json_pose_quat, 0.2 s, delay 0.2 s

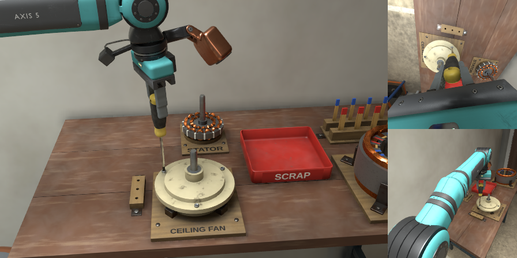R 542 280 231, 4 4 -100, -70 71 0, 31. Camera 841 -394 639, -26 80 -53, 95 30 -3
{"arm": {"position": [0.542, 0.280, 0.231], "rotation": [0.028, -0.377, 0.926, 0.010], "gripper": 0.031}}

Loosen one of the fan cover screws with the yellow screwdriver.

{"arm": {"position": [0.542, 0.279, 0.229], "rotation": [0.014, -0.796, 0.605, 0.021], "gripper": 0.022}}
